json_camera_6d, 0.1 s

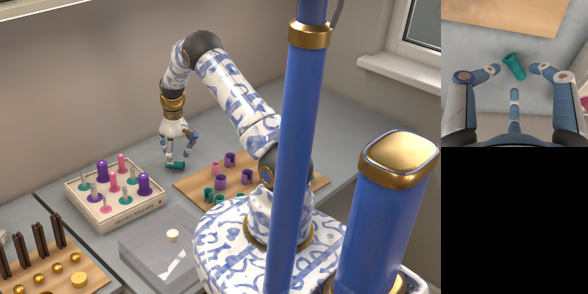R -147 27 1589, -2 82 57, -95 17 -27, 56, tips 0 -36 147, 32 18 147, -31 18 147. Base. Camera 1750, 2 -83 -56
{"arm": {"position": [-0.147, 0.027, 1.589], "rotation": [0.318, 0.546, -0.775, -0.948, 0.165, -0.273], "gripper": 0.056, "thumb": [0.000, -0.036, 0.147], "index": [0.032, 0.018, 0.147], "middle": [-0.031, 0.018, 0.147]}, "base": [0.000, 0.000, 0.000]}

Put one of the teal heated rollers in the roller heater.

{"arm": {"position": [-0.146, 0.044, 1.601], "rotation": [0.318, 0.546, -0.775, -0.948, 0.165, -0.273], "gripper": 0.044, "thumb": [0.000, -0.027, 0.147], "index": [0.025, 0.014, 0.147], "middle": [-0.023, 0.014, 0.147]}, "base": [0.000, 0.000, 0.000]}
